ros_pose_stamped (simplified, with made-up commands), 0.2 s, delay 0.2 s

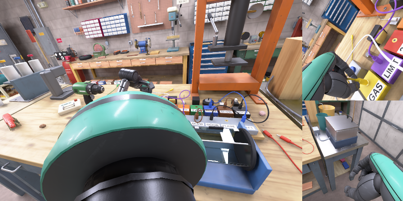R 428 -306 283, -13 46 -88, 96 29 1, 11, tips 15 28 124, 15 65 125, 7 43 74, -10 41 66, -22 39 59. L 117 682 88, -7 21 -98, -71 -69 -9, 0, tips 15 -37 125, 16 -56 126, 7 -44 74, -10 -40 66, -22 -39 60. Base. Head 80 30. Camera 69 89 426, 10 85 -51, 98 -18 -12
right_pose: {position: {x: 0.4281, y: -0.3058, z: 0.2825}, orientation: {x: -0.577, y: -0.778, z: -0.150, w: 0.196}}
right_gripper: {position: 0.0109}
right_thumb: {thumb_x: 0.0149, thumb_y: 0.0282, thumb_z: 0.1242}
right_index: {index_x: 0.0152, index_y: 0.0650, index_z: 0.1252}
right_middle: {middle_x: 0.0066, middle_y: 0.0432, middle_z: 0.0743}
right_ring: {ring_x: -0.0097, ring_y: 0.0406, ring_z: 0.0663}
right_little: {little_x: -0.0216, little_y: 0.0392, little_z: 0.0592}
left_pose: {position: {x: 0.1171, y: 0.6822, z: 0.0884}, orientation: {x: -0.917, y: 0.383, z: 0.075, w: 0.082}}
left_gripper: {position: 0.0000}
left_thumb: {thumb_x: 0.0152, thumb_y: -0.0367, thumb_z: 0.1246}
left_index: {index_x: 0.0161, index_y: -0.0559, index_z: 0.1256}
left_middle: {middle_x: 0.0065, middle_y: -0.0438, middle_z: 0.0738}
left_ring: {ring_x: -0.0096, ring_y: -0.0400, ring_z: 0.0657}
left_little: {little_x: -0.0215, little_y: -0.0392, little_z: 0.0597}
base: {forward: 0.0000, left: 0.0000, turn_left: 0.000}
head: {pan: 1.388, tilt: 0.522}

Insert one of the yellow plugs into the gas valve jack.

right_pose: {position: {x: 0.4282, y: -0.3056, z: 0.2825}, orientation: {x: -0.577, y: -0.778, z: -0.150, w: 0.196}}
right_gripper: {position: 0.0107}
right_thumb: {thumb_x: 0.0147, thumb_y: 0.0276, thumb_z: 0.1245}
right_index: {index_x: 0.0151, index_y: 0.0647, index_z: 0.1252}
right_middle: {middle_x: 0.0065, middle_y: 0.0433, middle_z: 0.0745}
right_ring: {ring_x: -0.0097, ring_y: 0.0408, ring_z: 0.0659}
right_little: {little_x: -0.0211, little_y: 0.0395, little_z: 0.0583}
left_pose: {position: {x: 0.1177, y: 0.6794, z: 0.0880}, orientation: {x: -0.917, y: 0.383, z: 0.075, w: 0.082}}
left_thumb: {thumb_x: 0.0156, thumb_y: -0.0459, thumb_z: 0.1219}
left_index: {index_x: 0.0174, index_y: -0.0466, index_z: 0.1231}
left_middle: {middle_x: 0.0065, middle_y: -0.0439, middle_z: 0.0724}
left_ring: {ring_x: -0.0096, ring_y: -0.0400, ring_z: 0.0642}
left_little: {little_x: -0.0210, little_y: -0.0392, little_z: 0.0577}
